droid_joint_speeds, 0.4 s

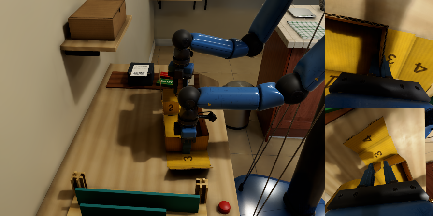R joints -10 20 88 1 -108 -55, 540 -130 104, 0 1 -100, -91 41 1, 29. L joints -10 24 66 0 -90 3, 569 131 15, 0 0 -100, 11 99 0, 6. Torso joints 831. Base. Camera 771 907 755, -12 -81 -57, -99 15 0

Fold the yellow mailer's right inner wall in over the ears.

[0.16, -0.06, 0.08, 0.04, -0.03, 0.56, 1.00, 0.00, 0.00, 0.00, 0.00, 0.00, 0.00, 1.00, 0.000, 0.000, 0.000, 0.000]
